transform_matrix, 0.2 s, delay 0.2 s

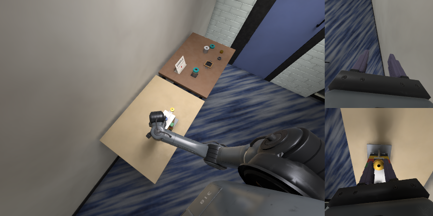R 396 -167 188, -1 0 -100, 88 47 -1, 29. L 305 766 419, 3 65 -76, 100 -4 0, 54. Base. Head -41 65. Camera 206 -39 1020, 32 -27 -91, -65 -76 0
right matrix: -0.471 0.882 -0.011 0.396 0.882 0.471 0.003 -0.167 0.008 -0.008 -1.000 0.188; gripper: 0.029
left matrix: 0.031 0.999 0.027 0.305 0.757 -0.041 0.652 0.766 0.652 0.000 -0.758 0.419; gripper: 0.054
base: 0.000 0.000 0.000
head: -0.713 1.139

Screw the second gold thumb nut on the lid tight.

right matrix: 0.435 0.900 -0.006 0.396 0.900 -0.435 0.013 -0.167 0.009 -0.011 -1.000 0.187; gripper: 0.000
left matrix: 0.033 0.999 0.026 0.304 0.758 -0.042 0.651 0.766 0.651 -0.001 -0.759 0.418
